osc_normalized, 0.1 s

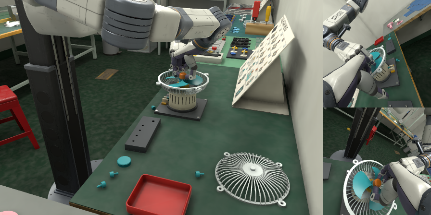R 428 4 112, 1 0 -100, -87 50 -1, 11, tips 17 27 107, 18 61 108, 6 43 74, -10 40 66, -21 39 59. L 380 77 100, 8 -27 -96, -28 92 -28, 62, tips 15 6 125, 15 -100 125, 6 -43 74, -10 -41 66, -21 -39 60. Base. Camera 628 -820 459, -28 83 -48, 95 32 0

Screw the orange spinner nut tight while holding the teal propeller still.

[-0.001, -0.001, -0.008, 0.000, 0.000, 0.000, 1.00, 0.000, 0.000, 0.000, 0.000, 0.000, 0.000, 0.000, 0.000, -0.006, 0.000, 0.000, 0.000, 0.006, 0.000, -0.008, 0.000, 0.000, 0.000, 0.000, 0.000, 0.000, 0.01, 0.000, 0.000, 0.000, 0.000, 0.000, 0.000, 0.000, 0.000, 0.000, 0.000, 0.000, 0.000, 0.000, 0.000, 0.000, 0.000, 0.000, 0.000]
